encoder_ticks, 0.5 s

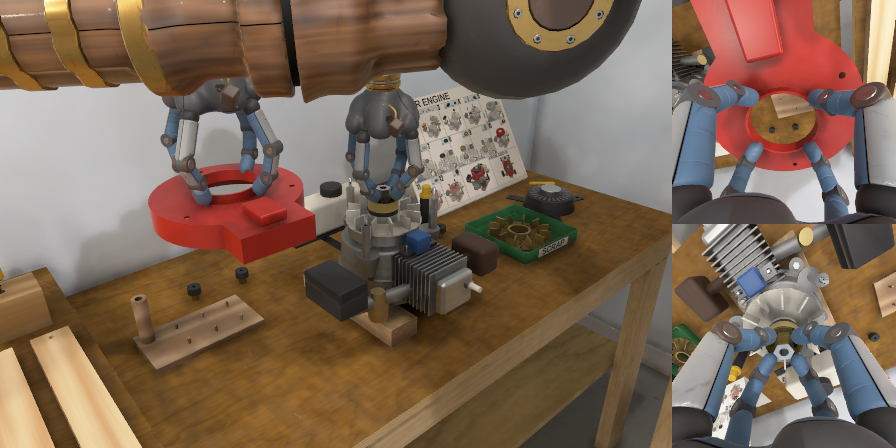R joints 22 103 -113 106 97 -64 57, 615 -5 972, 0 0 -100, 92 38 0, 35, tips 0 -27 179, 27 0 179, 0 27 178, -27 0 179. L joints 63 88 -87 122 89 -93 8, 577 294 1071, 0 0 -100, -64 77 0, 91, tips 0 54 178, 56 0 178, 1 -57 178, -55 -1 178. Torso joints 368. Base. Camera -173 508 1373, 79 -41 -45, -48 -88 -4
2294,3221,760,3251,3151,1315,2701,35,0,-27,179,27,0,179,0,27,178,-27,0,179,2767,3051,1055,3433,3065,988,2139,91,0,54,178,56,0,178,1,-57,178,-55,-1,178,368,0,0,2048

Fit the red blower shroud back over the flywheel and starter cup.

2303,3205,780,3253,3138,1292,2110,36,0,-28,179,27,0,179,0,28,179,-28,0,179,2767,3053,1058,3432,3070,986,2138,77,0,32,171,17,-3,162,0,-18,163,-19,-7,165,366,0,0,2048
